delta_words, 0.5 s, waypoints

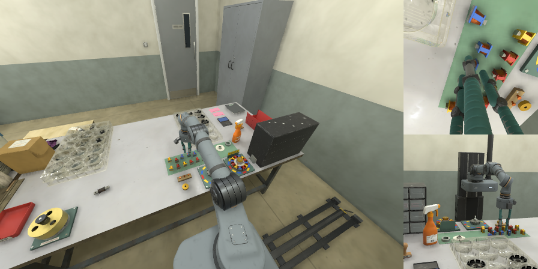R -105 769 717, 1 100 0, 100 -1 -9, 36. Base. Camera 821, 0 64 77, 100 0 0

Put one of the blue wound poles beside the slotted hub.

R down 13 cw 1 close 36
